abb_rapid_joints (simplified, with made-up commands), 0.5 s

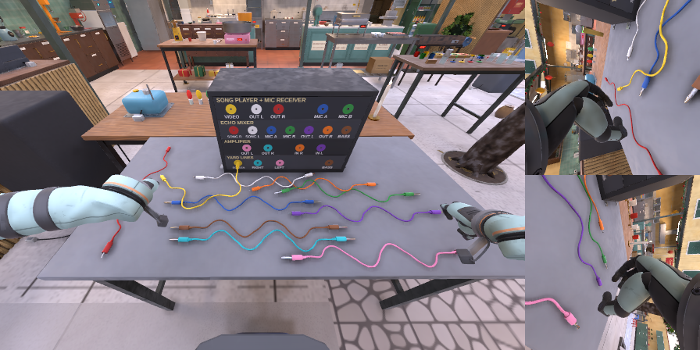R joints 81 118 -101 132 40 -56 74, 404 -508 106, 7 -52 -85, 100 4 5, 13, tips 14 21 91, 15 57 92, 5 37 63. L joints 69 83 -69 133 68 -108 96, 475 334 116, 6 53 -84, -100 3 -5, 14, tips 14 -21 90, 14 -58 91, 5 -36 63. Torso joints 202. Base. Head 0 35. Camera 172 0 525, 71 0 -71, 0 -100 0
T_ROB_R: MoveAbsJ [80.9,117.7,-100.9,131.6,39.7,-56.4,74.0], v10, fine, tool0;
T_ROB_R: g_MoveTo 13.4;
T_ROB_R: Set_thumb [14.2,21.0,90.8];
T_ROB_R: Set_index [14.6,57.4,91.7];
T_ROB_R: Set_middle [5.2,36.5,62.6];
T_ROB_L: MoveAbsJ [69.3,82.7,-68.7,132.8,68.4,-107.9,95.5], v10, fine, tool0;
T_ROB_L: g_MoveTo 13.7;
T_ROB_L: Set_thumb [14.4,-20.8,90.3];
T_ROB_L: Set_index [14.1,-58.0,91.4];
T_ROB_L: Set_middle [5.3,-36.2,62.6];
Set_torso [202.2];
Set_base [0.0,0.0,0.0];
Set_head [0.0,34.9];

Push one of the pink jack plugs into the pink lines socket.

T_ROB_R: MoveAbsJ [74.0,116.8,-110.8,119.8,13.4,-39.4,85.9], v200, fine, tool0;
T_ROB_R: Set_thumb [14.2,20.9,90.8];
T_ROB_R: Set_index [14.5,57.6,91.8];
T_ROB_R: Set_middle [5.2,36.6,62.8];
T_ROB_L: g_MoveTo 13.3;
T_ROB_L: Set_thumb [14.4,-21.5,89.9];
T_ROB_L: Set_index [13.8,-58.3,91.6];
T_ROB_L: Set_middle [5.4,-36.2,62.3];
Set_base [0.0,0.1,0.0];
Set_head [-0.1,34.9];
